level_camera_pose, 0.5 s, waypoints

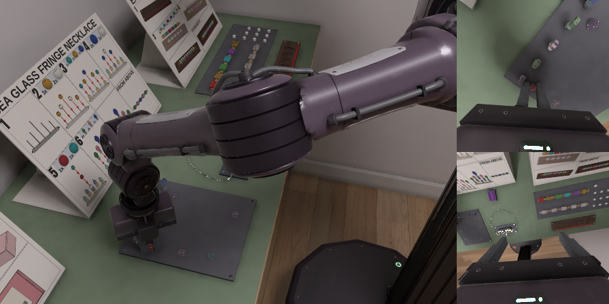R 9 363 980, 0 100 0, 35 0 94, 110. L -152 710 483, 0 100 0, 93 -1 36, 13. Camera 724, 0 68 73, 100 -1 0
R502591495500600500535500594110 L462678371500600500593499536013

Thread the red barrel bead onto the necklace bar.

L467664378500600500596500529000
